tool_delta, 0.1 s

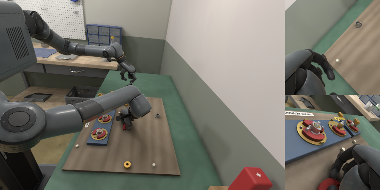R -37 502 533, -1 100 2, -41 -2 91, 3, tips 17 31 107, 25 57 108, 6 44 71, -13 40 64. L -56 403 852, 0 100 0, -97 0 25, 13, tips 17 -26 107, 26 -66 109, 6 -44 75, -13 -40 67. Base. Camera 512, 5 51 86, 100 -10 0

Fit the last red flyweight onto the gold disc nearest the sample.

R501501490500500501497t501505499i500497498m500500497r500500498 L500500500500500500501t500499500i500500500m500500500r500500500 B500500500
